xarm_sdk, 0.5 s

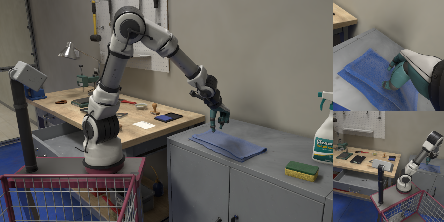R 404 -581 251, 4 6 -100, 73 -68 -1, 22, tips 15 21 124, 15 73 126, 7 43 74, -10 40 66. Camera -820 -439 684, 96 6 -28, 6 -100 -3
arm.set_servo_cartesian([404.4, -581.1, 251.4, -179.2, -3.9, 46.9])
arm.set_gripper_position(197)
arm.move_thumb(15.1, 20.9, 124.4)
arm.move_index(15.4, 72.8, 125.6)
arm.move_middle(6.6, 43.5, 74.1)
arm.move_ring(-10.0, 40.3, 66.0)

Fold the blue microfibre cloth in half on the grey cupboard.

arm.set_servo_cartesian([463.3, -533.2, 244.7, -177.1, -9.7, 29.2])
arm.set_gripper_position(201)
arm.move_thumb(15.2, 20.2, 124.0)
arm.move_index(15.4, 72.6, 125.6)
arm.move_middle(6.6, 43.5, 74.3)
arm.move_ring(-10.0, 40.2, 65.8)
